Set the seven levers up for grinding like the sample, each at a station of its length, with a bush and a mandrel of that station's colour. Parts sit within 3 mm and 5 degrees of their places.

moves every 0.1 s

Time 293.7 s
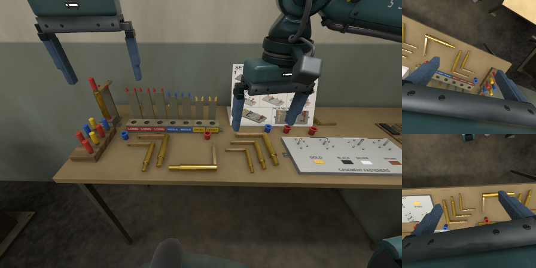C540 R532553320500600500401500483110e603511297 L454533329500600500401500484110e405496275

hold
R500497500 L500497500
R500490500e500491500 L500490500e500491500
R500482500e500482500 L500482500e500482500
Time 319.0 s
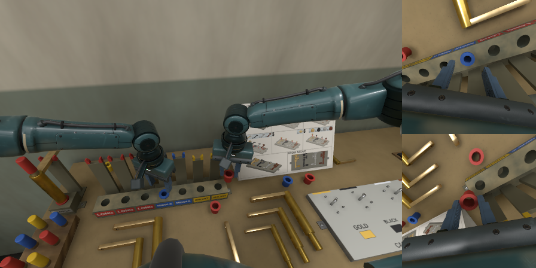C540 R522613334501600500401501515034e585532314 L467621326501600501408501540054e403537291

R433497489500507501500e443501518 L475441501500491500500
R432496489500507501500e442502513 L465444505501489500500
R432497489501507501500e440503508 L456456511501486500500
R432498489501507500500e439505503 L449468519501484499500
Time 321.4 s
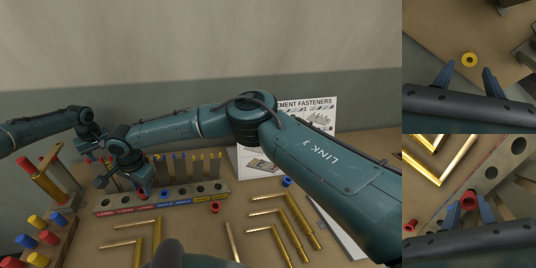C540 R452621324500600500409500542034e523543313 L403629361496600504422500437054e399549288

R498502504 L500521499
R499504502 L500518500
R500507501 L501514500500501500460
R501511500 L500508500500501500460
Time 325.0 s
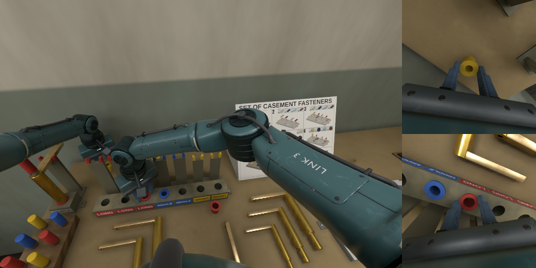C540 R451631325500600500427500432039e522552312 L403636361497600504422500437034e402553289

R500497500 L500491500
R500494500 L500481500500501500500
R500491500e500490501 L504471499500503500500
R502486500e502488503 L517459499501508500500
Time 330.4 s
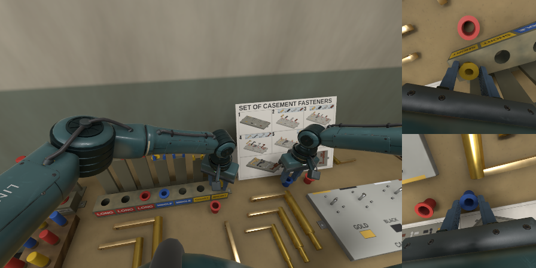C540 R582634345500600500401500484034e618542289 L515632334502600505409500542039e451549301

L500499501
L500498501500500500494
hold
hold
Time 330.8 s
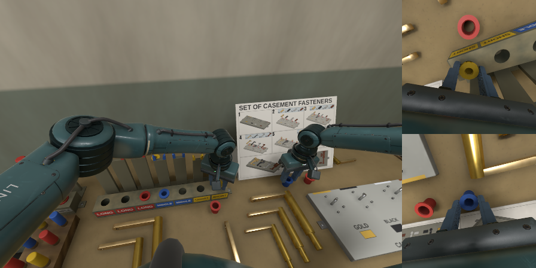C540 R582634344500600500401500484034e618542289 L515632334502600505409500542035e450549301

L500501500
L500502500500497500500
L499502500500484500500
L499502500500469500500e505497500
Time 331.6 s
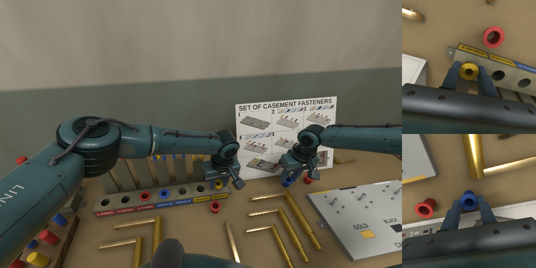C540 R582635344500600500401500484034e618542289 L515632334497600505405499469035e453549301

L499501500501460500500
L499501500501463500500
L500501500500477500500
R500500500 L501501500500492500515
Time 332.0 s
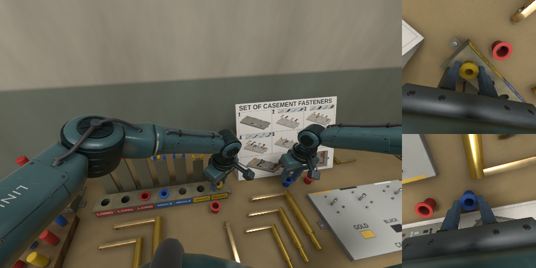C540 R582635344500600500401500484034e618542289 L515632334494600505427499432035e455548300

R500497500 L501500500
R500492500 L500498499
R499485500500501500500 L500495499
R496479500500502500500 L500490500
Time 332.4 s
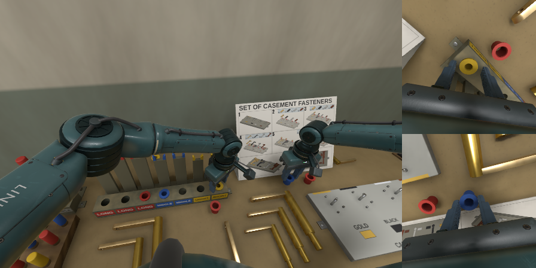C540 R582630344500600501401500485034e618541288 L515631334495600505427499432050e455548300

R485473500500507503500 L499483500500502499500
R471471499500513506500 L496474501500505499504e489479502
R454473495499516507500 L488460502499511499500
R442479491499517507500 L479449503499517498500
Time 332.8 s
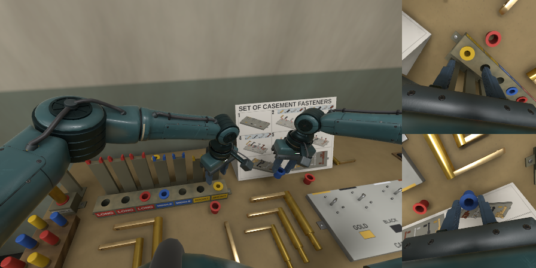C540 R566619343492600501400492504034e618539288 L511617334497600505419500441054e450540301

R437486488499515505500 L470448505499521497500
R436491486499513503500e477493526 L464451508499524497500
R437495486498511501500e470492531 L461460512500526497500
R437496486498510499500e464494533 L460468516501528497500
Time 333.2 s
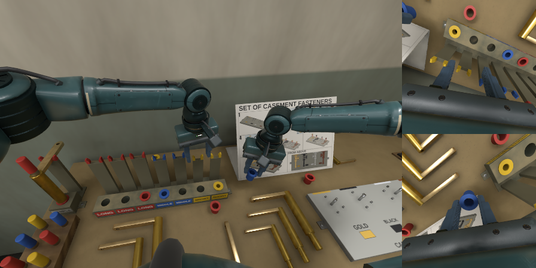C540 R543615338489599501403489521034e609536299 L498599338503600505405504470054e431530300

R436497487499509498500e456496535 L460481520501529497500e465495491
R436497489499507497500e449496534 L459493523502530497500e471502493
R437498490499506497500e443498531 L460503527503530498500
R437499491499506496500e440499526 L461510529505529499500
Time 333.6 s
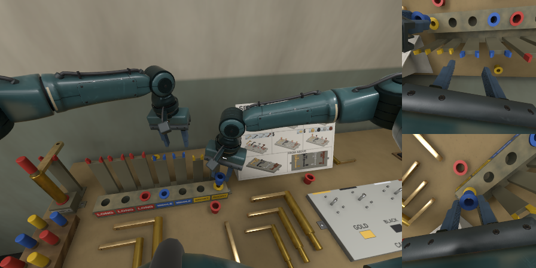C540 R512614332495600500406495533034e587534313 L478595349510599505402509519054e418530297

R438501492500506496500e436502521 L461514532506528499500
R440502493500506497500e439502514 L460516533506528499500
R448504494500505498500 L460518533507527500500
R461507496500504498500 L461520532508526501500
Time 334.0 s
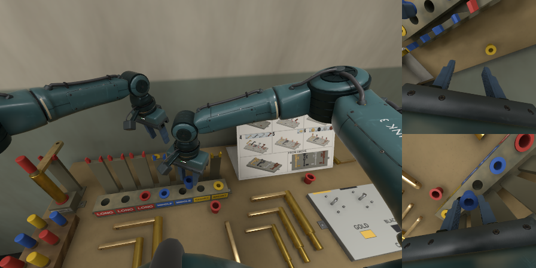C540 R488615329500600500409500541034e561535320 L461602363515599509418507557054e413537295

R478510498 L467525529508523502500
R491512499500501500500 L474533523507519502500
R498511500 L484539514505514501500
R500508500 L491539508503510501500e509520502
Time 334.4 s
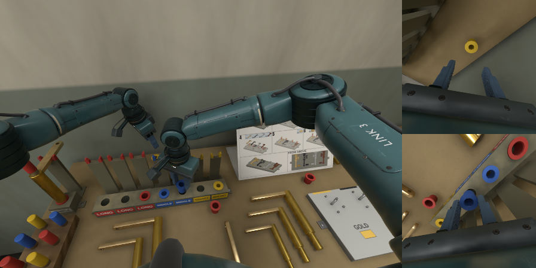C540 R483619328500600500409500542034e554539320 L451617371516598512435501576054e414547296

R500504500 L497530503502505501500
L500519501
L500510500
hold
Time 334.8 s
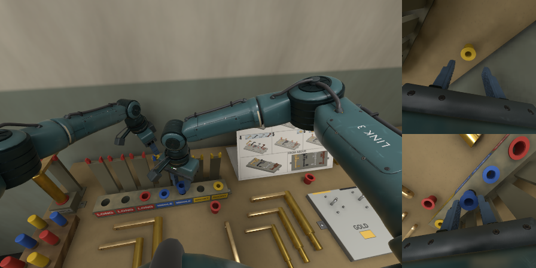C540 R483621328500600500409500542034e553539320 L450625372516598513437500578054e416552296

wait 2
R500500502 L501502498500501500500
R500501504 L501506497
R500502504 L501511497
R500503503 L501515498
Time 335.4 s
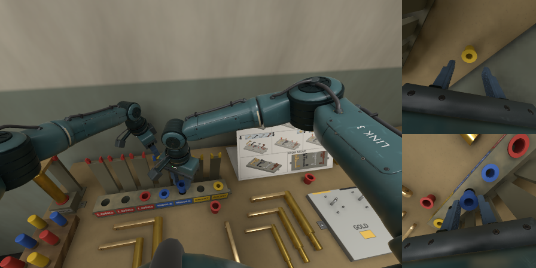C540 R483621329500600500409500542034e553540320 L451627371516598513438500578054e416553296

R500505501501501500500 L501518499
R500507500 L500518500
R500510499500500500500 L500516500
R500511500 L500512500500500500460
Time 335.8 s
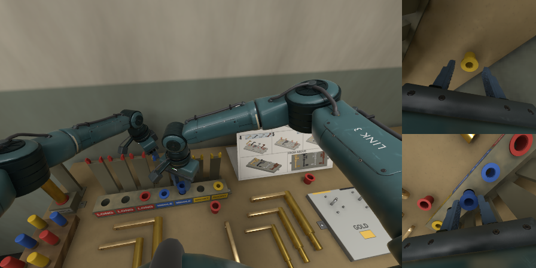C540 R483623330500600501410500543034e553542320 L451634371516598513438500578054e418558296

R500507500 L500507500500500500460
L500503500500500500460
R500500500 L500500501500500500460
hold
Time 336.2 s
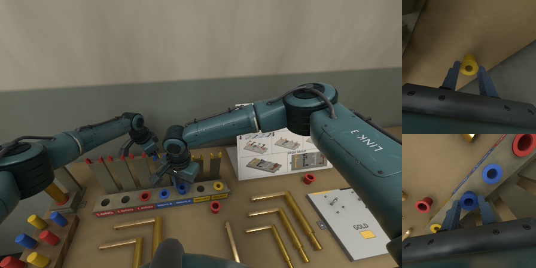C540 R483626330500600500410500543034e552543320 L451636371516598513438500578035e419559296

L500500500
hold
R500501500
R500506500
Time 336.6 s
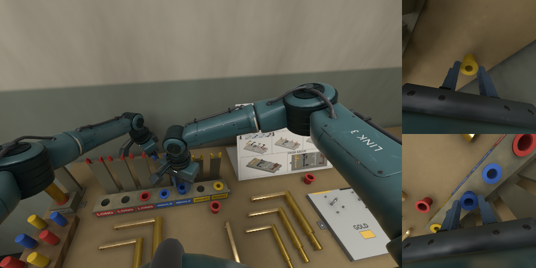C540 R483626330500600500410500543034e552543320 L451636371516598513438500578035e419559296

R500511500
R500512500
R500511500500500500510
R500507500500500500505
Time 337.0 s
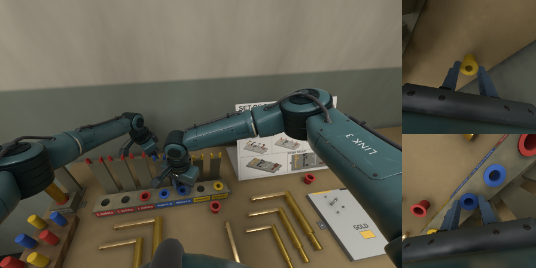C540 R483631330500600500410500543040e552546320 L451636371516598513438500578035e419559296

hold
hold
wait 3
R501499500
R500497500500500500494
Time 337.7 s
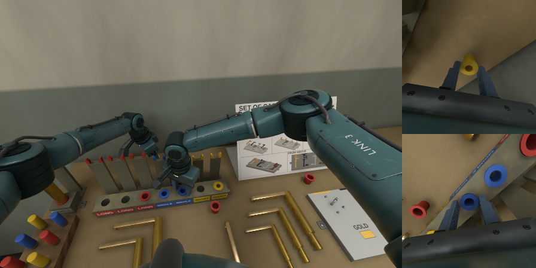C540 R483631330500600500410500543039e552546320 L451636371516598513438500578035e419559296

R500497501
R500499501
R500502500
R500503500500496499500
